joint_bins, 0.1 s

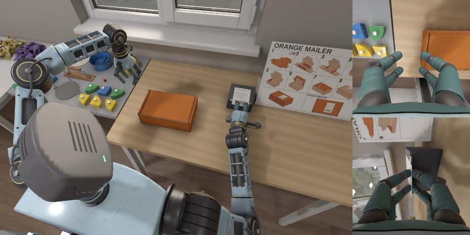R joints 3 32 -6 107 1 -28 -148, 625 -318 77, 98 0 -18, -18 0 -98, 0, tips 18 -6 130, 19 6 130, -19 6 131, -19 -6 131. L joints 123 25 -125 68 -55 85 -57, 569 190 193, 0 0 -100, 2 -100 0, 35, tips 19 26 131, 19 -25 131, -19 -26 131, -19 25 131. Torso joints 612. Base. Camera -9 -245 821, 54 22 -81, 28 -96 -7

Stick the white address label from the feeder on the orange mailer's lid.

128 128 128 129 128 128 128 1 128 128 128 128 128 128 128 128 128 128 128 128 128 128 128 128 128 128 128 80 128 128 128 128 128 128 128 128 128 128 128 128 128 128 128 128
